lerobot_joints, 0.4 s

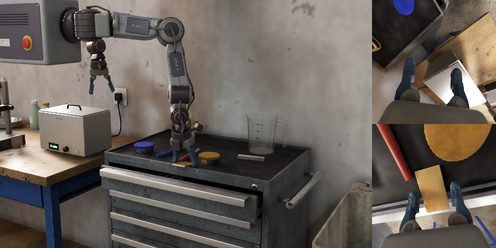R joints 91 50 -14 92 -23 9 128, 226 -467 134, 21 0 -98, 0 -100 0, 62. L joints 116 -3 56 105 42 -16 54, 312 -18 339, -2 -13 -99, -60 80 -9, 72. Torso joints 779. Base. Camera -1071 -1261 603, 83 51 -22, 52 -85 0
{"right_j1.pos": 91.1, "right_j2.pos": 50.4, "right_j3.pos": -14.1, "right_j4.pos": 91.8, "right_j5.pos": -22.9, "right_j6.pos": 8.6, "right_j7.pos": 128.1, "right_grip.pos": 86, "left_j1.pos": 115.9, "left_j2.pos": -2.6, "left_j3.pos": 56.1, "left_j4.pos": 105.0, "left_j5.pos": 42.2, "left_j6.pos": -15.6, "left_j7.pos": 54.3, "left_grip.pos": 100, "t1.pos": 779.2, "forward.pos": 0.0, "left.pos": 0.0, "turn_left.pos": 0.0}

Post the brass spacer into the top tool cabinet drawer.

{"right_j1.pos": 88.7, "right_j2.pos": 54.4, "right_j3.pos": -13.6, "right_j4.pos": 92.6, "right_j5.pos": -29.6, "right_j6.pos": 12.6, "right_j7.pos": 122.6, "right_grip.pos": 86, "left_j1.pos": 115.9, "left_j2.pos": -2.6, "left_j3.pos": 56.1, "left_j4.pos": 105.0, "left_j5.pos": 42.2, "left_j6.pos": -15.6, "left_j7.pos": 54.4, "left_grip.pos": 100, "t1.pos": 779.1, "forward.pos": 0.0, "left.pos": -0.3, "turn_left.pos": 0.0}
